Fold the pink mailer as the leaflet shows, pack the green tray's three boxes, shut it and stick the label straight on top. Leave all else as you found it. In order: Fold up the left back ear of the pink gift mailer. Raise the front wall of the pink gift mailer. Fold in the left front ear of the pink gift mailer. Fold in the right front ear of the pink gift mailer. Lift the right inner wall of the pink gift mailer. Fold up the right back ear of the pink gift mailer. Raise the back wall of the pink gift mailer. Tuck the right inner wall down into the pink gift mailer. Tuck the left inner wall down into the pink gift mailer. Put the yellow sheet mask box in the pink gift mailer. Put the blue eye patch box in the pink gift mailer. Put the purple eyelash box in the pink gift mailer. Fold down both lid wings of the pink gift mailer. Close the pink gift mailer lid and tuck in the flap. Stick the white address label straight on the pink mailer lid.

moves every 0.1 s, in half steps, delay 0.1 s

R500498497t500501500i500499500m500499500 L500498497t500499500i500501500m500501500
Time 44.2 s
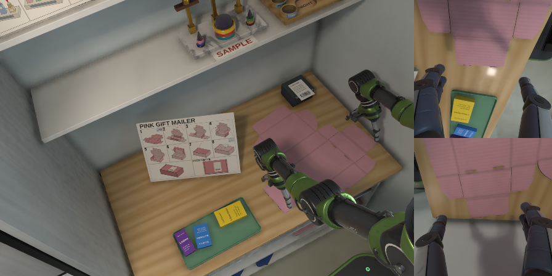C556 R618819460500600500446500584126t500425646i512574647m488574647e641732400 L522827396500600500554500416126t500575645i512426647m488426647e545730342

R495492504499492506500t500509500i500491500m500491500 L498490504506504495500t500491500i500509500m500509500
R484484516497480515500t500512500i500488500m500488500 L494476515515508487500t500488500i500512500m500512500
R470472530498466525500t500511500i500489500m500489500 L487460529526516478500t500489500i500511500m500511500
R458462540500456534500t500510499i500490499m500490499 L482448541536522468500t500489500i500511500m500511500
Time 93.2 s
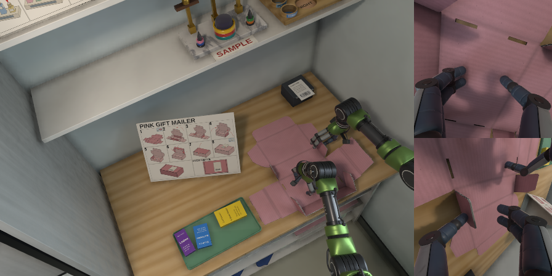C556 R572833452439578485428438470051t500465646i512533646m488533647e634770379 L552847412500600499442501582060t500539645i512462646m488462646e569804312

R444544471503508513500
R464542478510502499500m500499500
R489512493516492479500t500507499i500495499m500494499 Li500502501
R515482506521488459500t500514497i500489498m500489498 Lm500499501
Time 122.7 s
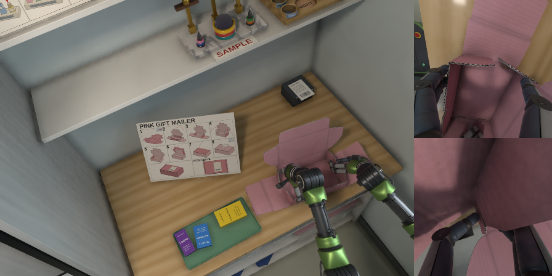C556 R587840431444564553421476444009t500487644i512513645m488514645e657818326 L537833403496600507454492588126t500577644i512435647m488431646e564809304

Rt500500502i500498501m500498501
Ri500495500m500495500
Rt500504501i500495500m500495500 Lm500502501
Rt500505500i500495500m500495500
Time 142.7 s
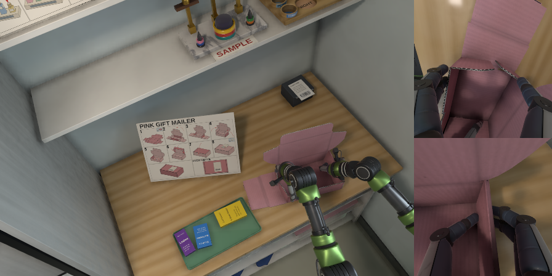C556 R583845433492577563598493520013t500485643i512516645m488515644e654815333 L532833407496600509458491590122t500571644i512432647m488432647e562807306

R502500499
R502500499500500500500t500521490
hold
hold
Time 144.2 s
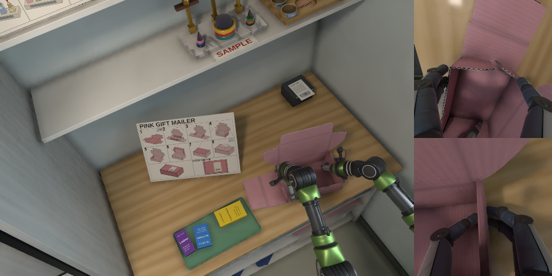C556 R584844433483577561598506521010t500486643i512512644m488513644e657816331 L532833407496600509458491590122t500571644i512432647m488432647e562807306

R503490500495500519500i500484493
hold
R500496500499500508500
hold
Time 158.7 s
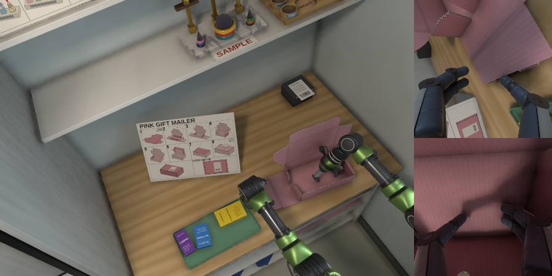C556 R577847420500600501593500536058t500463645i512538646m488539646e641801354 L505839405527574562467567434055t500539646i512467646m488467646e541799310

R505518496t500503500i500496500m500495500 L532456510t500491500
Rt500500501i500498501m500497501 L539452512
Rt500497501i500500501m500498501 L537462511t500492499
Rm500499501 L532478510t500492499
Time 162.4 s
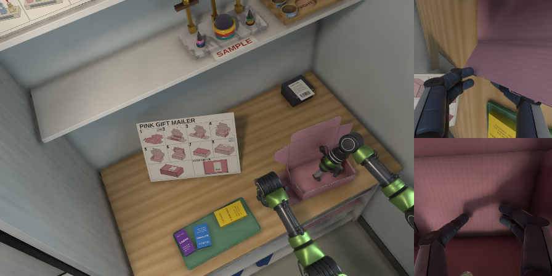C556 R577847420500600501593500536055t500465645i512537646m488538646e641801354 L506839406479577561526564428028t500521643i512475645m488478645e549803309

L519438513524410470500t500509503i500498501
L526424522526420453500t500506501m500498500
L536426530521432438500t500504501
L541440534517440426500
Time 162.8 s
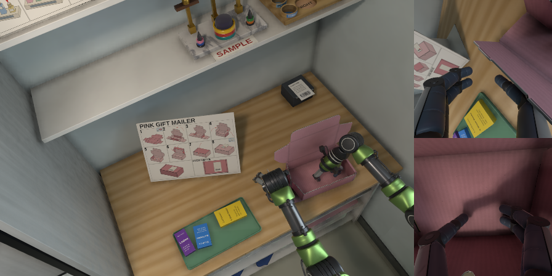C556 R577847420500600501593500536055t500465645i512536646m488537646e641801354 L509829408465575556567562460040t500530646i512473646m488474647e551803309

L544454534513444422500t500501500
L546470530509446420500t500499500
L546482527507448418500t500498500
L546492524511454416500
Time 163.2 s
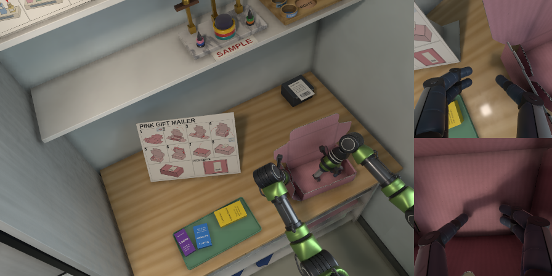C556 R577847420500600501593500536055t500465645i512536646m488537646e641801354 L517822414483583553596526491041t500531646i512473646m488473646e547799313

L548498523514458413500t500498499
L551506520519462414500
L551512517525466414500t500499499
L551524515524470423500
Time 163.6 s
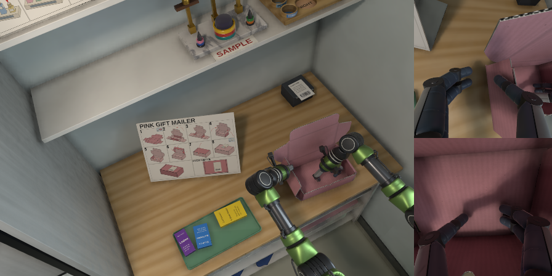C556 R577847420500600501593500536055t500465645i512536646m488537646e641801354 L526821418511580558596476516038t500528645i512473646m488473646e544800310

L550532513522474432500
L542532510514480452500
L531526506510486468500
L518516503
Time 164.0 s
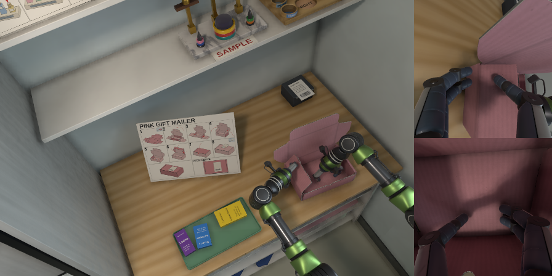C556 R577847420500600501593500536055t500465645i512536646m488537646e641801354 L534825420529566570577440524038t500528645i512473646m488473646e547805303

L510508502504496492500t500501501
hold
L503504500502500499500
hold
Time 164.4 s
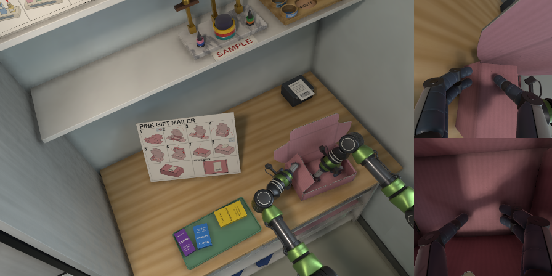C556 R577847420500600501593500536055t500465645i512536646m488537646e641801354 L536827421531562572572436525038t500528646i512473646m488473646e549807302

hold
hold
R503520495497500505500 L513508503501498504500
R503520495496500508500 L521514506502494509500
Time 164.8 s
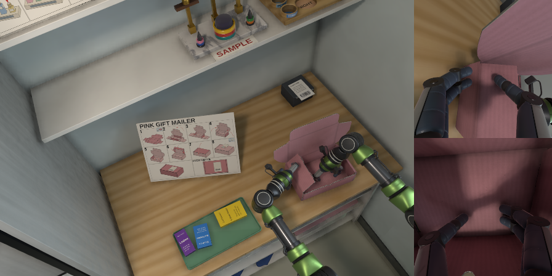C556 R577847420500600501593500536055t500465645i512536646m488537646e641801354 L536827421531562572573436524038t500528646i512473646m488473646e549807302

R506520495495500512500 L529522510500494518500
R506522495495500512500 L529524510497494528500
Rt500499500i500501501m500500501 L525524508495496538500t500501500
L519524507492496543500
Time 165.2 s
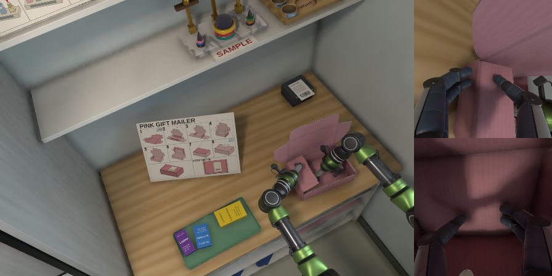C556 R577847420495600500593504536059t500462646i512537646m488538645e642801354 L539830422522565573578444527038t500528646i512473646m488473646e552809300

R503524495495500507500i500502501 L514528504490496547500
Rm500501502 L511536504490496547500
Ri500503502 L511542504487498547500
Rm500501503 L508544504486500546500i500504500
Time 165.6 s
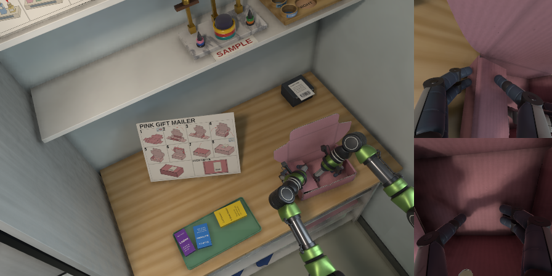C556 R577847420494600500593505536059t500461646i512537646m488538645e643801354 L541835422502572570590468531039t500529646i512473646m488473646e557810299

L505542503483500545500t500494498i500504499m500504499
L501538502481500542500
Ri500504502 L501528502481500534500t500493498i500503499m500505499
L500520500486500524500i500504499m500504499
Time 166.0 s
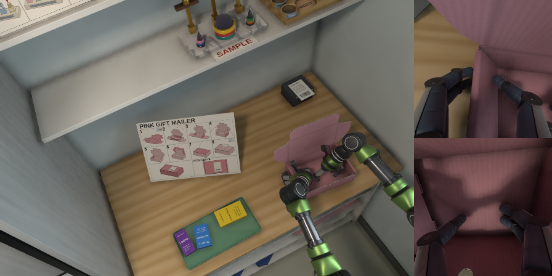C556 R577847420494600500593505536059t500461646i512536646m488537646e642801354 L542842423482576562594495533033t500525644i512476646m488475646e560810300

Ri500505502 L497512500492500515500t500495499i500505499m500504499
Rm500502503 L494506499t500495500i500506499m500505500
L494504499t500495500i500506499m500505500
Ri500506501 L494504499498500501500t500494499i500507498m500505499
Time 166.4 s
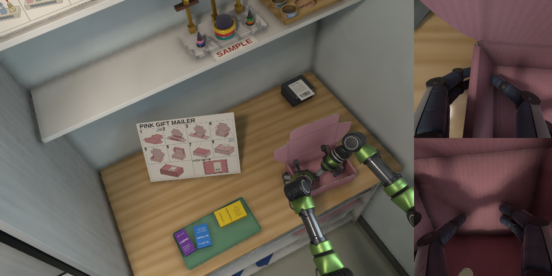C556 R577847420495600500593505536059t500461646i512537647m488538647e642801354 L541844422476577559594505532025t500521644i512479645m488479645e561810302

Rm500502502 L494504499498500504500t500493499i500508499m500506499
L494502499t500492498i500508499m500506499
L493502498t500491498
Ri500507501 L493504498500500503500t500488497i500508498m500506499
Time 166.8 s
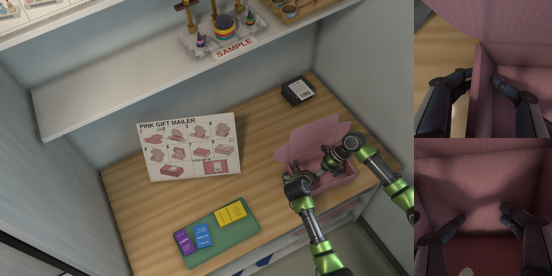C556 R577847420495600499593505536059t500461646i512537647m488538647e642801355 L540844422475577558594507532021t500521644i512482646m488483645e561810302

Lt500487496i500509497m500506498
Rm500503502 Lt500486495m500506498
Ri500508500 L494504499t500485495i500509497m500506498
Lt500484494i500510496m500507497
Li500511496m500508497
Lt500483494
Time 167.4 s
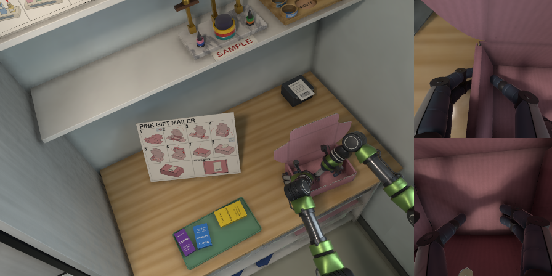C556 R577847420494600499593505536059t500461646i512538647m488538646e642801355 L540844422474577558594507532020t500520644i512483645m488484645e561810302

Lt500482493i500512496m500509497
Rm500504502 L493502498501498494500
L492502499504500486500t500481492i500513495m500510496
L492500499506500479500
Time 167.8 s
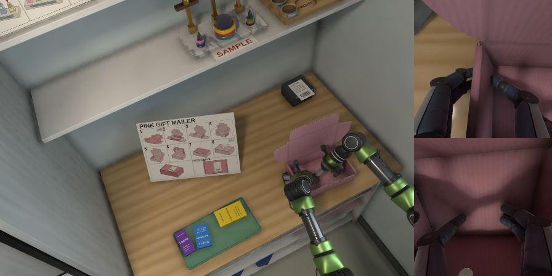C556 R577847420495600499593505536060t500461646i512539646m488537646e642801355 L540844422475577558594507532019t500520644i512483645m488484645e561810302

Ri500505501 L492498499508500478500t500479492i500513495m500511496
Rm500504502 L493496498508500478500t500478491i500513495m500511496
Ri500504501 L495492497508500478500i500513495m500512496
L496490498508500478500t500481491i500514495m500513495
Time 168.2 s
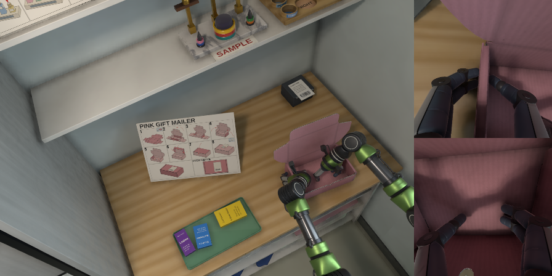C556 R577847420495600499593505536061t500461646i512540646m488538646e642801355 L539844422484577561594494532011t500515643i512487644m488487644e559810301

Ri500503501 L499490498508500478500t500485494i500514495m500515495
L497488500508500478500t500485493i500514494m500516494
Ri500502501 L497486500507500481500t500483492i500515494m500517493
L498486501507500484500t500481490i500516493m500519492
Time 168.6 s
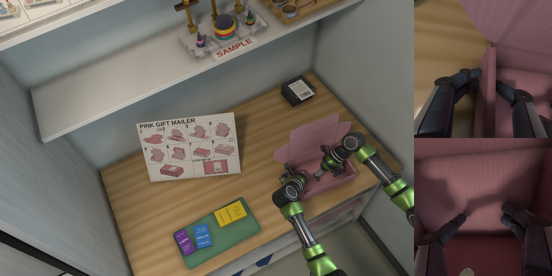C556 R577847420495600499593505536061t500461646i512540646m488538646e642801354 L539844422493577564593481532005t500511642i512490644m488488645e557810300

L498488501507500486500t500479489m500519491
Ri500501501
L500494500
hold
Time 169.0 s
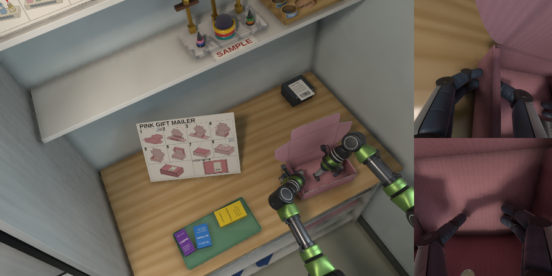C556 R577847420495600499593505536061t500461646i512540646m488538646e642801354 L539843422500575566591473531005t500511643i512492644m488488645e556810300

Ri500500502
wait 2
L502500499503498513500t500483492i500511495m500515494
R505528493497500505500i500500502 L502506499507496530500t500486494i500508497m500513495
Ri500499501 L503514497510496549500t500489495i500506497m500511496
Rm500504502 L505518496512496555500t500490496i500505498m500510497
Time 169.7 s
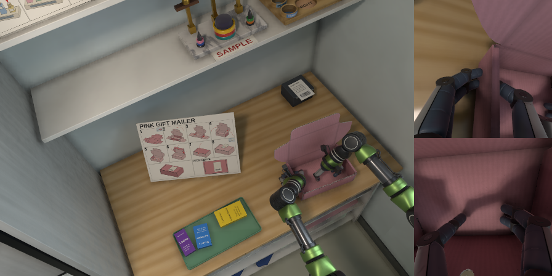C556 R577847420495600500593505536060t500461646i512539647m488538646e642801354 L539843422494574568593479531005t500512643i512491644m488488645e558811299

Rm500505502 L503520495509496542500t500492497m500508497
L502528493504498523500t500495499i500504499m500504499
L501534492t500494498i500505498
L501540489
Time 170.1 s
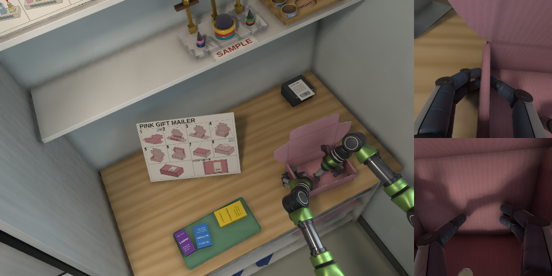C556 R577847420495600500593505536060t500461646i512539647m488537647e642801354 L539844422475565572595501533005t500512644i512490645m488490644e562813294

Ri500499501m500506502 L502540490t500491497m500505499
hold
Lm500504499
Rm500507502 Lt500492497
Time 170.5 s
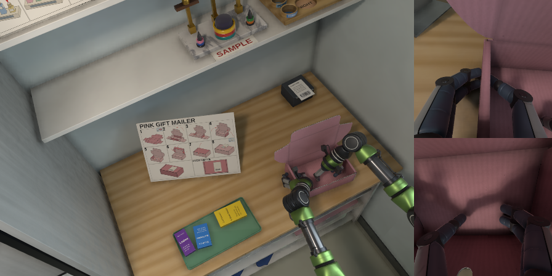C556 R577847420495600500593505536059t500461646i512538647m488537647e642801355 L539845421475567570595502533005t500512644i512490645m488490645e562813295

hold
hold
R502504493m500508502 L501518492t500486493i500509496m500509496
R502478493i500499500 L501504492t500478488i500515493m500515493
R504444492 L501502492
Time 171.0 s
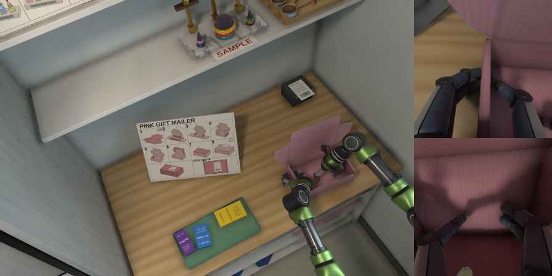C556 R577847420495600500593505536059t500461646i512538647m488537647e642801355 L539845421475568569595502533005t500512644i512490645m488490645e562813295

R505410493 L499502493t500478488i500516493m500515493
R510392487m500497499 L493502495m500516493
R516398482t500504500i500496500m500501498 L486504499507498502500
R524430482496504501500t500512500i500488500m500493498 L471506503504498502500
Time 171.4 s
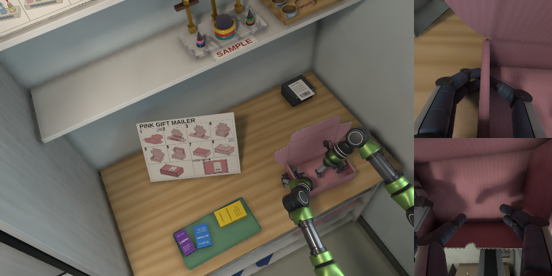C556 R578835419493600499593507536062t500461646i512537647m488544648e643801355 L538845421474567570594502533004t500511644i512490645m488491645e562814294

R531462484488508502500t500512500i500488500m500489499 L462506508503496500500
R543482485483514501500t500507500i500494500m500488500 L455508511
R551486483478516502500t500505500i500495500m500488500 L452506514503496500500
R559486480476518502500t500504499i500496499m500499500 L451506513
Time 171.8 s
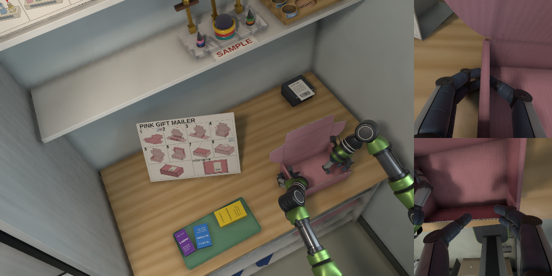C556 R583826416492599494594510532041t500472646i512527647m488534647e645802355 L533845422473566570594502535004t500511644i512490645m488491645e560812296

R561486480474520503500t500512497i500490498m500495499 L454506510503496500500
R561486480476520502500t500501500i500499500m500498500 L461506509
R561488480477520504500t500505499i500496499m500493499 L468508506t500484492i500513495m500512495
R560486479478520502500t500495501i500503500m500496500 L481506503t500494498i500504499m500504499
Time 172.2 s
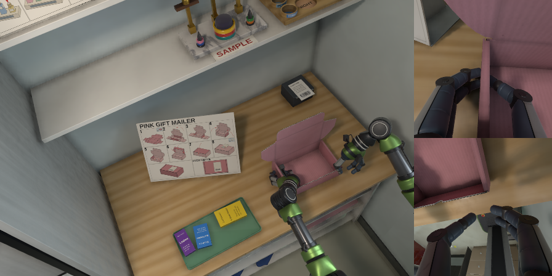C556 R593823413488598481597515519027t500480644i512521646m488528646e650804354 L525845425471566569593502537004t500511644i512490645m488491645e557810299

R560488479478518502500i500503500 Lt500501500i500499500m500499500
R547488482483514501500i500503501 L497506497503500500500t500502500i500498500m500498500
R534492487487510500500 L499504496t500499499i500500499m500500499
R518496493 L501502494t500500499i500500499m500500499
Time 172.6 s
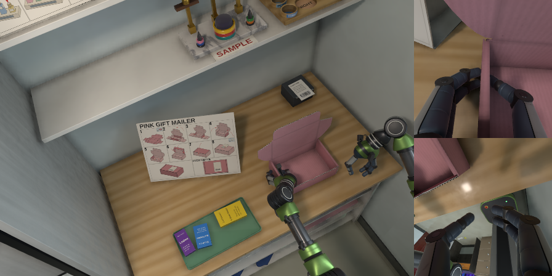C556 R602821409484594471598518506031t500476645i512523646m488524646e656807353 L522845426471566569593502537008t500513644i512488645m488489645e556809301

L504494492499500498500t500506500i500494500m500493500
L505472488489500493500t500514501i500486501m500485501
R500498497 L509446482477500488500t500509501i500492501m500491501
L512414474463500481500t500511501i500489501m500489501
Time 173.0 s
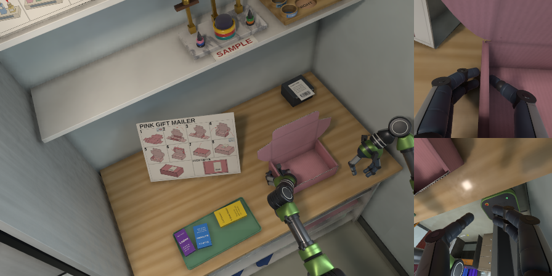C556 R605821409484594469598518504032t500475645i512524647m488524646e657807352 L523844425471567568593502537019t500519644i512483645m488483645e556809300

R500498497500502500500 L514398467454498479500t500505501
L510406468456498482500
L510430471466498484500t500504500i500495500m500495500
L509458461476498484500t500506500i500494500m500494500
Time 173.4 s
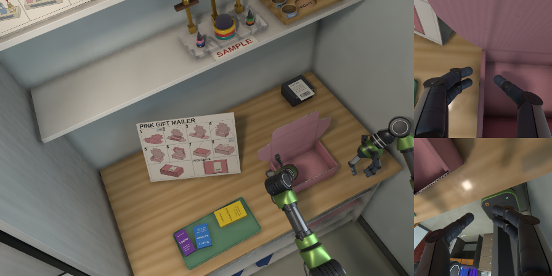C556 R605820409484594469598518503032t500475645i512524647m488524646e657807352 L525829420479583551593500538038t500528645i512473646m488473646e553804308

L512476446482498478500
L516486422481496471500
L520488402479494463500
L523488390477494460500
